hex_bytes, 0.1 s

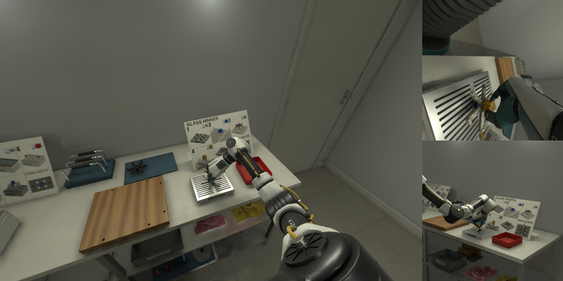R 1 627 541, -36 87 34, -68 0 -73, 11, tips 15 28 124, 15 65 126, 7 45 63, -11 42 56, -22 42 51. Base. Head -36 36. Camera 705, 0 59 81, 100 0 0

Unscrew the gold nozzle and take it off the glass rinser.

7FC8007FC7567F26DCFFF800800800800800800800800800800800800800800800800800800800800
